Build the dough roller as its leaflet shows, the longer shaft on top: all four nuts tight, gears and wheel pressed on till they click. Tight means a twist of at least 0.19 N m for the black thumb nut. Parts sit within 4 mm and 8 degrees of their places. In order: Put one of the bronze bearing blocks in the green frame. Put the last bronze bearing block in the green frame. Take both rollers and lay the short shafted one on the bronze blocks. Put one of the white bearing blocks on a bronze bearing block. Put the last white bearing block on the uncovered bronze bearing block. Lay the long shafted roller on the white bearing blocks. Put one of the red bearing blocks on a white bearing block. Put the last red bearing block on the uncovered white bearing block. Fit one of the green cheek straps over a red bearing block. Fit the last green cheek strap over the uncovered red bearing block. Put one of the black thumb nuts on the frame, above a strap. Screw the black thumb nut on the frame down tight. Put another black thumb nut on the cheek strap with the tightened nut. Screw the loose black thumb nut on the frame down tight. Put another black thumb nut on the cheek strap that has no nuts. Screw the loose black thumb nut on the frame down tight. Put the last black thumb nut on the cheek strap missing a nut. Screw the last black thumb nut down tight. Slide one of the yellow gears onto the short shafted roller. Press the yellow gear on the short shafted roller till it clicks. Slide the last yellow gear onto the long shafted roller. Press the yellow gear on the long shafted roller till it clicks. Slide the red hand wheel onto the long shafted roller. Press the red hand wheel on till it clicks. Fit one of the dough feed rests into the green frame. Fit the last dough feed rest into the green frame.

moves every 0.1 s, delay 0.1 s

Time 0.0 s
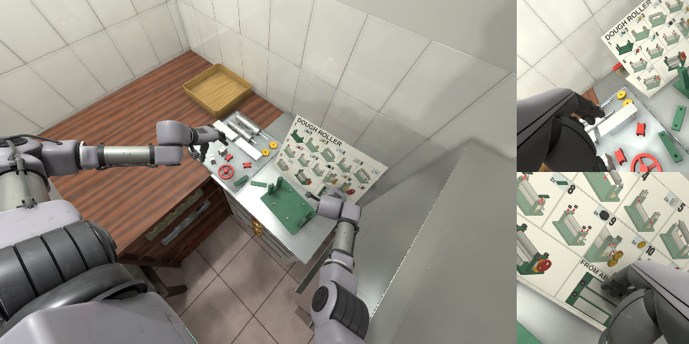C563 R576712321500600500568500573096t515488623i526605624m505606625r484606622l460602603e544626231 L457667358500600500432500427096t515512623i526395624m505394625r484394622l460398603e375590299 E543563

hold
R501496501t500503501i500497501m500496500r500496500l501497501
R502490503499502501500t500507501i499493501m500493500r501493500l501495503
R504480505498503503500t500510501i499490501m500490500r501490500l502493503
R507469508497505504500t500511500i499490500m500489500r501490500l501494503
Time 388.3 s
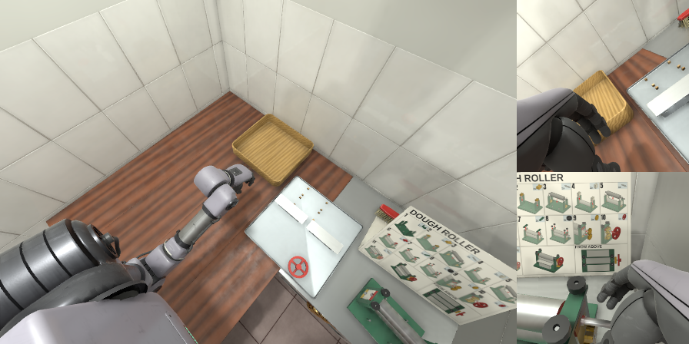C563 R644708190464583543584509553054t515512625i524581625m505581625r489540566l473537559e573626139 L489681331500600500432500427033t515477624i523429626m505429626r489460566l473463559e425653252 E543563

R506499493
R506499493
R505500495
hold
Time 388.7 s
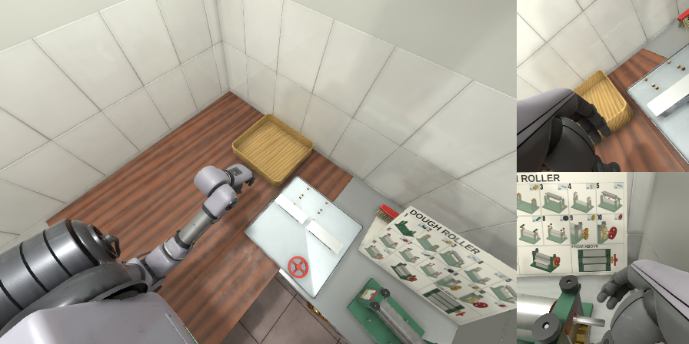C563 R646707188464583543584509553054t515512625i524581625m505581625r489540566l473537559e574625141 L489681331500600500432500427033t515477624i523429626m505429626r489460566l473463559e424653252 E543563

hold
hold
R500500500499500499500t500504500i500498500m500498500
Rt500508500i500495500m500495500
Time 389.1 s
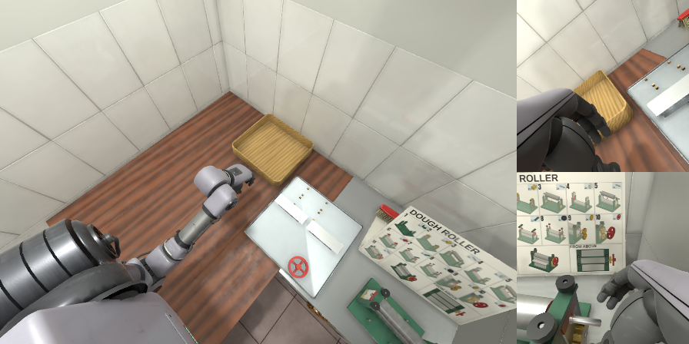C563 R646708187464583543584509553054t515512625i524581625m505581625r489540566l473537559e575625141 L489681331500600500432500427033t515477624i523429626m505429626r489460566l473463559e424653252 E543563

R499500500498501498500t500511500i499492500m500492500
R499501500496502498500t500511500i499490500m500490500
R498501500496501498500t500511500i499489500m500489500
R499500501496501498500t500504500i499493500m500490500
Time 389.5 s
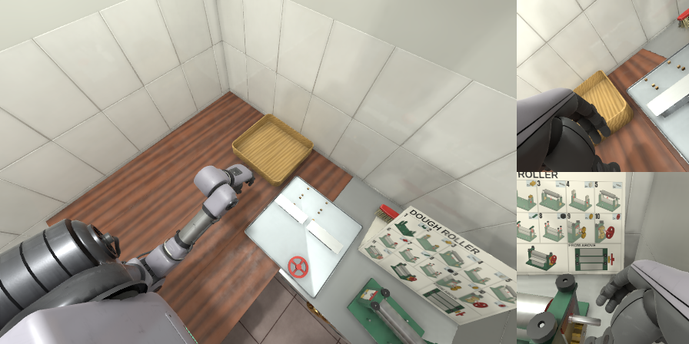C563 R646708187467585541585509551037t515522625i523574625m505574625r489540566l473537559e573625139 L488681331500600500432500427033t515477624i523429626m505429626r489460566l473463559e424653252 E543563

R499500501496501497500t500504500i500495500m500495500
R498501501496501497500t500504499
R498501501496502498500t501515496i499493498m500495498r500500498l500500499
R499500501496502498500t500501500i500499500m500499500r500499500l500500501
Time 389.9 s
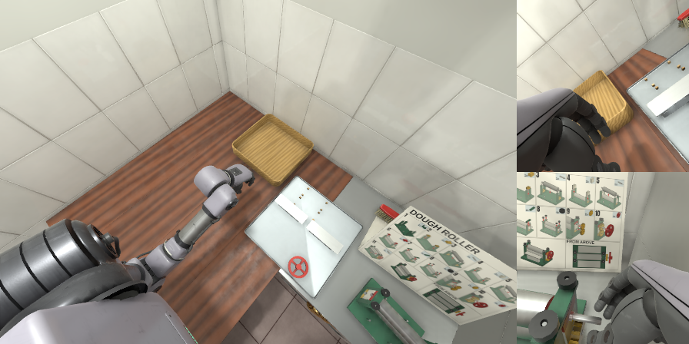C563 R646708187471589536586508550022t515529625i522566625m505565625r489540566l473537559e571626136 L488681331500600500432500427033t515477624i523429626m505429626r489460566l473463559e424653252 E543563

R499500501497501498500t501507498i500496499m500496499r500500499l500500499
R499501501497501498500t500493502i500502501m500502501r500500501l500500501
R498501501496501498500
R497500503497501498500m500502501
